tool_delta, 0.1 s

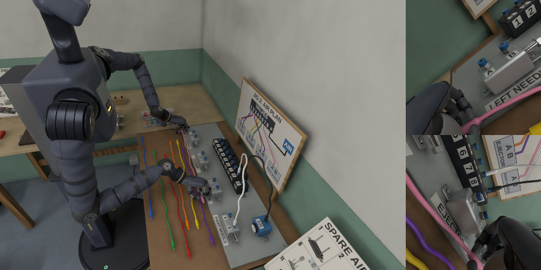R 34 810 551, 33 81 -48, 93 -22 28, 2, tips 17 34 107, 18 56 108, 6 44 67, -10 41 59, -21 40 54. L -90 832 1043, 21 98 6, -94 22 -28, 1, tips 18 -34 106, 19 -56 108, 6 -45 63, -10 -42 56, -22 -42 51. Base. Camera 843, 3 63 78, 100 -4 0

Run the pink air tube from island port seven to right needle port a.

R500500500500500500498t501503499i501496498m500500500r500500500l501500500 L500500501500500500499t500494498i501506497m500500500r500500500l500500500 B500500500
